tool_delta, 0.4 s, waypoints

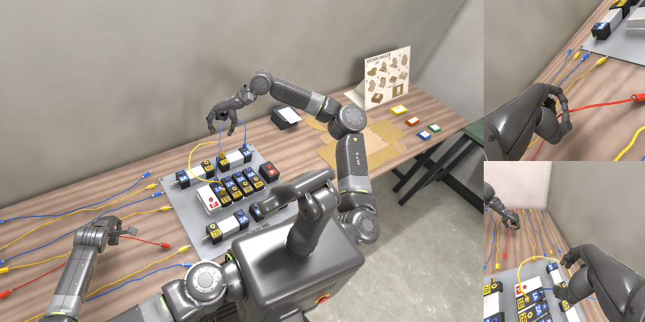R -4 711 737, -7 95 -30, -97 0 24, 45, tips 15 17 124, 23 77 125, 7 77 125, -10 40 66, -22 39 60. L -339 960 434, 2 100 -3, 25 -4 -97, 0, tips 20 -39 107, 23 -52 108, 7 -44 64, -10 -41 57, -22 -41 52. Base. Camera 1863, 7 76 64, 100 -10 0

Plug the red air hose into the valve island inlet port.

R500500500500500500501t500500500i500500500m500500500r500500499l501501500 L523497400508505515500t499491495i497507495m500500499r500499499l500499499 B500500500
